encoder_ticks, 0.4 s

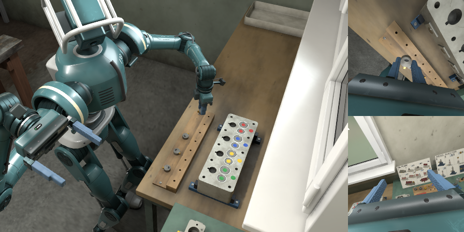R joints 15 80 58 121 -98 92 25, 344 -451 588, 96 -5 -27, -6 -100 -2, 110. L joints 55 57 -58 117 -106 100 90, 397 252 143, -1 0 -100, 59 -81 0, 29. Torso joints 430. Base. Camera 688 -745 1142, -28 64 -71, 91 42 2
2214,2956,2707,3430,931,3097,2328,110,2670,2692,1389,3378,844,3183,3070,29,430,0,0,2048

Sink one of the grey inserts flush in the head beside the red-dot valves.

2214,2954,2708,3431,930,3098,2327,110,2788,2553,1338,3078,824,3179,2625,23,431,0,0,2048
